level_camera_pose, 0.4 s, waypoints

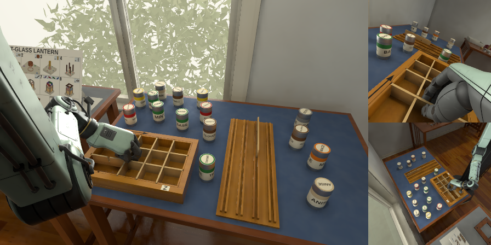R -200 574 569, 11 97 22, 97 -6 -24, 2, tips 19 45 149, 31 67 150, 8 66 150, -14 52 67. Base. Camera 622, -2 61 79, 100 3 0
R450644392511597522597494476002t500500500i500500500m500500500r500500500 B500500500

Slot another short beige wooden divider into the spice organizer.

R450644392511597522597494476008t500496500i500504500m500504500
